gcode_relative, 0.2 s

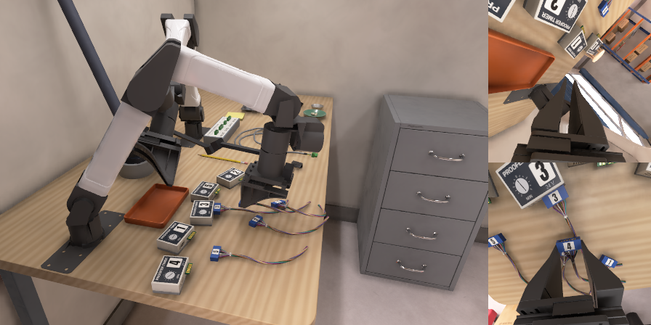R 370 -134 51, -11 0 -99, 3 100 0, 34. L 204 -175 97, 12 -78 -61, 50 -48 72, 11. Camera 526 -765 478, -22 86 -45, 97 25 1

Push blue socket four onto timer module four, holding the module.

T1 G91 G1 X-3.6 Y-42.6 Z-0.2 A0.2 B0.2 C1.5 S24.3
T2 G91 G1 X0.0 Y-0.1 Z0.0
